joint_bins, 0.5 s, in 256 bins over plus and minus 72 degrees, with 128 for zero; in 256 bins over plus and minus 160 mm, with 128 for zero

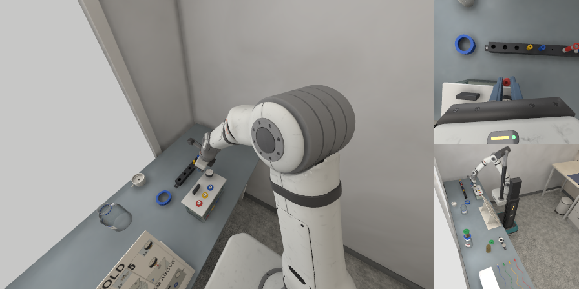R joints -59 27 113 28 26 -64, 298 487 158, -4 33 -94, 99 16 1, 15. Torso joints 523. Base. Head 33 46. Camera -9 193 755, 59 37 -72, 54 -84 0

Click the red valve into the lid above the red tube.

116 106 158 134 119 125 0 128 128 128 128 128 128
